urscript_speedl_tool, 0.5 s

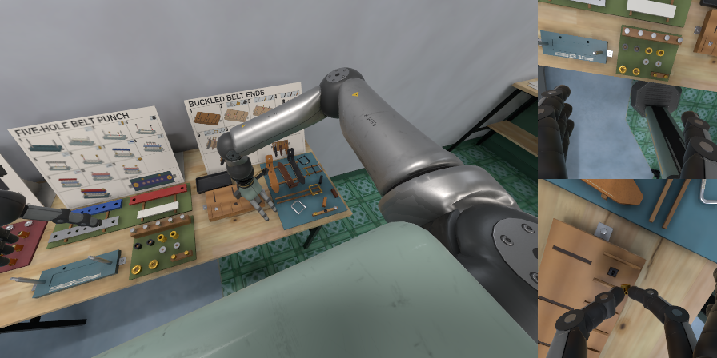R -60 637 357, 11 99 8, 72 -3 -69, 3, tips 0 -12 144, 23 97 133, 0 8 146, -23 98 133. L -442 360 120, 0 100 0, 93 0 37, 126, tips 0 76 145, 23 -74 147, 0 -74 147, -23 -74 147. Base. Head -22 54. Camera 706, 0 81 59, 100 0 0

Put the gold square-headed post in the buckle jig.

speedl(in_tool([-0.097, -0.101, 0.001, 0.04, 0.13, 0.88]), a=5) # right
rq_move(255) # right
set_thumb([0.000, 0.000, 0.000]) # right
set_index([0.000, 0.002, -0.002]) # right
set_middle([0.000, 0.000, 0.000]) # right
set_ring([0.000, -0.003, 0.003]) # right
speedl(in_tool([-0.001, -0.001, 0.000, 0.00, 0.00, 0.00]), a=5) # left
rq_move(0) # left
set_thumb([0.000, 0.000, 0.000]) # left
set_index([0.000, 0.000, 0.000]) # left
set_middle([0.000, 0.000, 0.000]) # left
set_ring([0.000, 0.000, 0.000]) # left
set_base([0.000, 0.000, 0.000])
set_head([0.00, 0.00])
